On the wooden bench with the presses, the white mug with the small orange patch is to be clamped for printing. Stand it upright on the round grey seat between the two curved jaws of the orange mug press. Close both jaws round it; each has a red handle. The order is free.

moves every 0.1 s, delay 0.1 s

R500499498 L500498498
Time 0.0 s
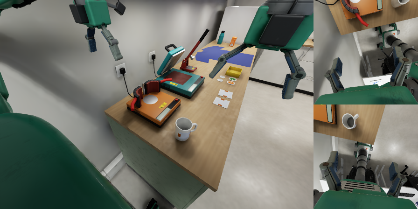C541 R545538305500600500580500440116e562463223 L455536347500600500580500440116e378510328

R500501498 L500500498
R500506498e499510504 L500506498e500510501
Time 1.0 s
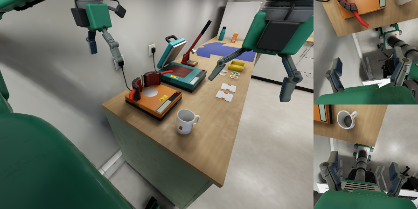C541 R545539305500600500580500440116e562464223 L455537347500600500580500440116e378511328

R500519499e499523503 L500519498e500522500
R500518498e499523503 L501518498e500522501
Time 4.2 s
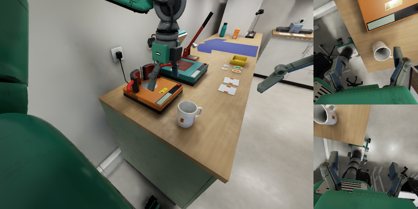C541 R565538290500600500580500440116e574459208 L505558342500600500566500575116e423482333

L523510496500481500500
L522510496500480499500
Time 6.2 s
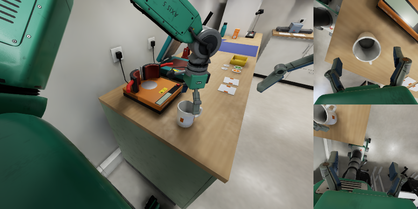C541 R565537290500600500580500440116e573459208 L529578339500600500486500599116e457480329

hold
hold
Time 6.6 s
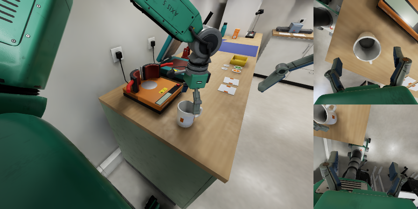C541 R565537290500600500580500440116e573459208 L529578339500600500486500599116e457479328

L500519499
L500526500
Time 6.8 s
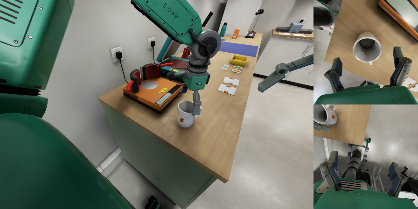C541 R565537290500600500580500440116e573459208 L529582339500600499485501599116e459481330

L500528500
L499524499
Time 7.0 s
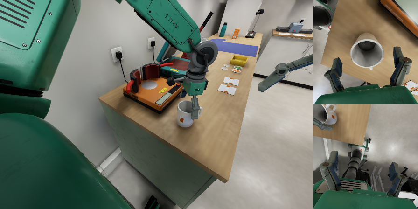C541 R565537290500600500580500440116e573459208 L529588339499600499485501599116e461484331

L499517499e511507502
L500509499501499499500e507503500
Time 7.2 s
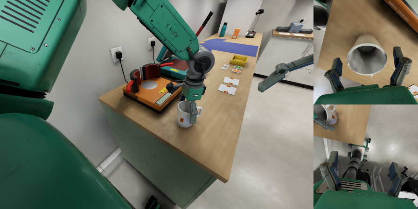C541 R565537290500600500580500440116e573459208 L529592339500600499485501599116e463485331

Le503502501
L500498498500500500500
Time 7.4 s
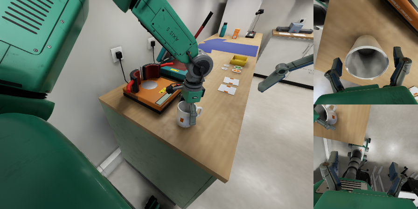C541 R565537290500600500580500440116e573459208 L529593339500600500484500599116e464485331

R500499499 L500498499500500500460
L500498499500500500460
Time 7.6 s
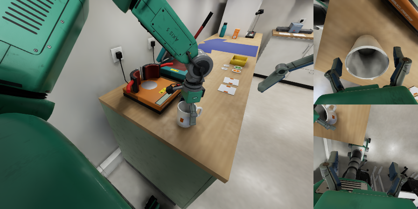C541 R565537290500600500580500440116e573459208 L529593339500600500485500599116e464485331

L499498499500500500460
hold
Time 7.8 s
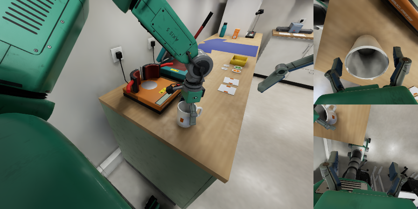C541 R565537290500600500580500440116e573459208 L529593339500600500485500599099e464485332

L500499499500500500460
L500499499500500500490
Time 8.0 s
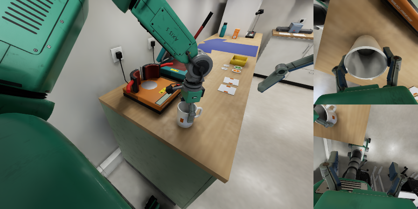C541 R565537290500600500580500440116e573459208 L529594339500600500485500599083e464485332

L500497499500500500490
L500497498500500500490
L500497498501500500490
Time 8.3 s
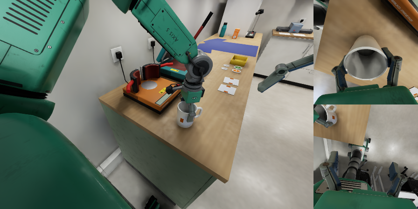C541 R565537290500600500580500440116e573459208 L529594339500600499484501599082e464485332

hold
hold
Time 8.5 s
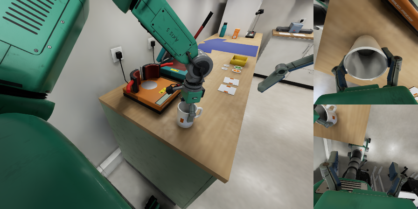C541 R565537290500600500580500440116e573459208 L529594339500600500485500599082e464485331

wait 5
L500497499
hold
hold
hold
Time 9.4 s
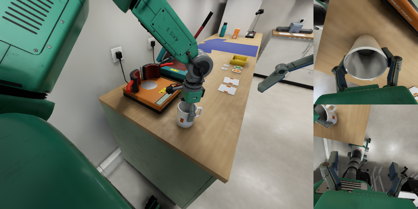C541 R565537290500600500580500440116e573459208 L529593339500600500484500599082e464485331

L500483499500504500500
L499468500500508500500
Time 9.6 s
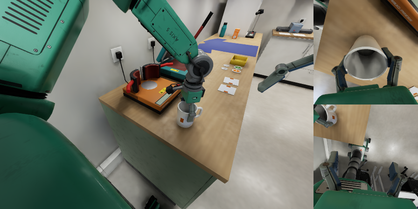C541 R565537290500600500580500440116e573459208 L529593339500600500485500599082e464485331

L496457504500511500500
L490453511500514500500e473493501
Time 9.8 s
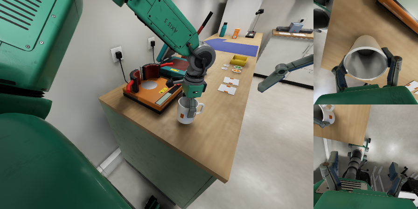C541 R565537290500600500580500440116e573459208 L528583340500600500495500600082e458482331

L483460522500517500500e468498506
L477472532500517500500e468506512
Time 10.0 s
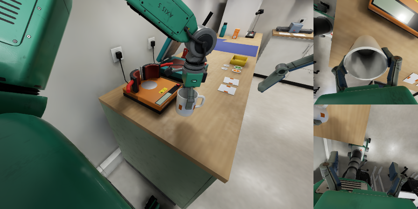C541 R565537290500600500580500440116e573459208 L525574345500600500507500600082e450481332

L472486539500516500500e469512516
L470494542500515500500e471515517
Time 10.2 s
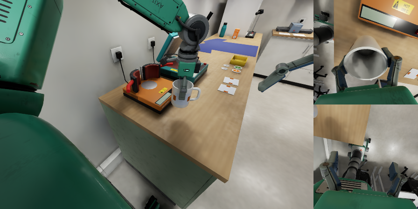C541 R565537290500600500580500440116e573459208 L521571351500600500516500599082e447482333

L469499542500514500500e474517516
L469499542500514500500e476517514
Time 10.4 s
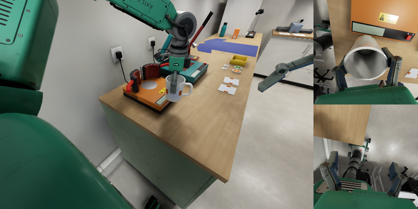C541 R565537290500600500580500440116e573459208 L513571362500600499530501596082e437486338

L470499540501514500500
L470499539501513500500
